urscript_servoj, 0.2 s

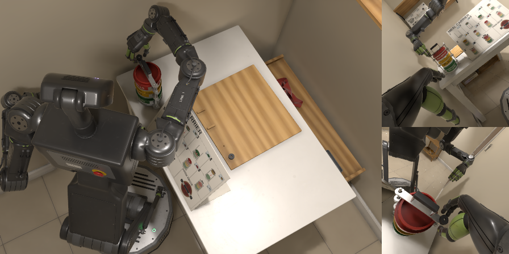R joints 82 8 -86 52 120 -89 -93, 497 8 227, -1 1 -100, -70 71 1, 31, tips 14 24 124, 24 70 126, 6 70 125, -10 40 65, -22 39 58. L joints -35 12 38 132 86 -85 -66, 234 252 143, 21 -31 -93, -55 75 -37, 96, tips 15 12 123, 21 -106 124, 4 -106 125, -13 -107 122, -28 -104 102. Torso joints 471. Base. Camera -356 -372 1650, 39 6 -92, 24 -97 4
servoj([1.4338, 0.1470, -1.4974, 0.9064, 2.0897, -1.5466, -1.6197]) # right
rq_move(172) # right
set_thumb([0.014, 0.024, 0.124]) # right
set_index([0.024, 0.070, 0.126]) # right
set_middle([0.006, 0.070, 0.125]) # right
set_ring([-0.010, 0.040, 0.065]) # right
set_little([-0.022, 0.039, 0.058]) # right
servoj([-0.6023, 0.2133, 0.6654, 2.3105, 1.4994, -1.4802, -1.1529]) # left
rq_move(0) # left
set_thumb([0.015, 0.012, 0.123]) # left
set_index([0.021, -0.106, 0.124]) # left
set_middle([0.004, -0.106, 0.125]) # left
set_ring([-0.013, -0.107, 0.122]) # left
set_little([-0.028, -0.104, 0.102]) # left
set_torso([0.471])
set_base([0.000, 0.000, 0.0000])

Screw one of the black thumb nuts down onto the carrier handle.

servoj([1.4466, 0.0479, -1.5006, 0.7562, 2.0668, -1.6987, -1.8301]) # right
rq_move(171) # right
set_thumb([0.015, 0.024, 0.124]) # right
set_middle([0.007, 0.070, 0.125]) # right
set_little([-0.022, 0.039, 0.059]) # right
servoj([-0.6032, 0.2122, 0.6650, 2.3133, 1.4985, -1.4800, -1.1523]) # left
